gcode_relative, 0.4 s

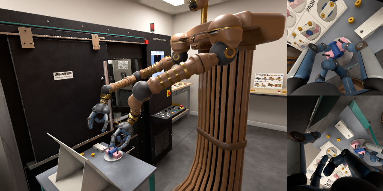R 773 -183 1034, 34 26 -90, -60 80 0, 129, tips 0 -74 179, -26 0 113, 0 75 179, -49 0 179. L 651 -63 924, 61 48 -63, 62 -78 0, 51, tips 0 43 182, 32 0 179, -7 -27 179, 26 0 113. Base. Camera 665 937 1492, -22 -95 -22, -97 23 -5

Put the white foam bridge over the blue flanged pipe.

T1 G91 G1 X-13.1 Y-2.6 Z-63.0 A0.0 B0.0 C0.0 S129.4
T2 G91 G1 X-29.1 Y2.3 Z35.5 A-2.6 B-0.4 C-0.8 S56.9
T2 M100 (middle) 6.3 -2.8 0.2
